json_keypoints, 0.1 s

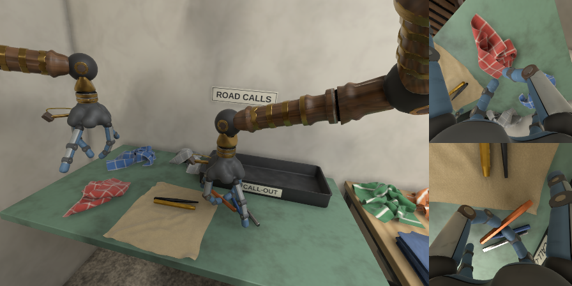R 559 -87 32, 0 0 -100, 77 -64 0, 9, tips 0 -12 162, 120 0 175, 0 17 162, -117 0 176. L 509 359 158, 0 -1 -100, -18 98 0, 18, tips 0 19 179, 146 0 158, 0 -19 179, -143 0 160. Base. Camera -42 -196 485, 90 22 -36, 26 -96 6
{"right": {"points": [558.8, -87.0, 152.2, 547.9, -77.6, 32.1, 570.5, -96.4, 32.2], "thumb": [0.0, -11.8, 162.1], "index": [120.5, 0.2, 175.5], "middle": [-0.2, 17.1, 161.9], "ring": [-116.7, 0.0, 176.4]}, "left": {"points": [509.1, 360.1, 278.3, 505.3, 378.0, 158.2, 512.0, 340.9, 158.4], "thumb": [0.0, 18.7, 178.9], "index": [145.8, -0.1, 157.6], "middle": [-0.1, -18.5, 178.5], "ring": [-143.3, 0.1, 160.0]}, "base": [0.0, 0.0, 0.000]}

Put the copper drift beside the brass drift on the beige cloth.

{"right": {"points": [558.1, -85.3, 152.4, 550.6, -79.1, 32.4, 566.1, -91.7, 32.5], "thumb": [0.0, -8.8, 159.9], "middle": [-0.2, 12.0, 158.6], "ring": [-116.2, 0.0, 176.7]}, "left": {"points": [509.0, 359.9, 278.1, 505.2, 377.9, 158.0, 512.0, 340.7, 158.2], "thumb": [0.0, 17.8, 178.0], "index": [145.5, -0.2, 157.8], "middle": [0.0, -18.9, 178.7], "ring": [-146.5, 0.1, 156.9]}, "base": [0.0, 0.1, 0.000]}
